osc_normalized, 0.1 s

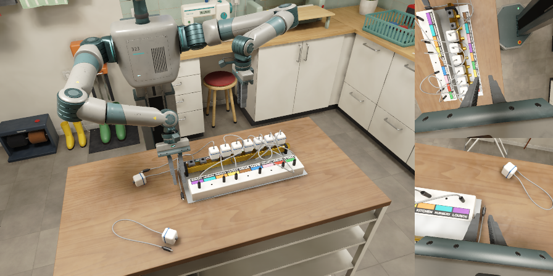R 637 4 66, 43 -1 -90, -1 -100 0, 25. L 432 348 242, 1 0 -100, -100 0 -1, 28. Base. Camera 1502 -71 949, -77 18 -62, 27 96 -5

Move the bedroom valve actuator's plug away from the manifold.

[0.010, 0.001, -0.016, 0.000, 0.001, -0.007, 0.62, 0.000, 0.000, 0.000, 0.000, 0.000, 0.000, 0.56, 0.000, 0.000, 0.000]
